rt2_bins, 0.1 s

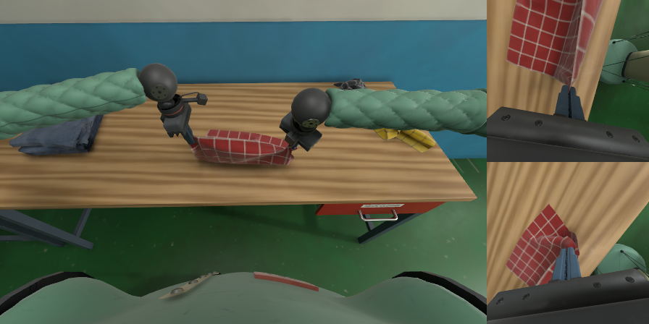R 568 -164 979, 28 -4 -96, -71 -69 -18, 2. L 581 171 991, -1 -17 -98, -100 2 0, 2. Base. Head 0 54. Camera 134 1 1496, 58 0 -82, 0 -100 0

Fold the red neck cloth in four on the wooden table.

0 132 127 129 129 132 129 255 138 127 129 128 128 124 255 128 128 128 128 128
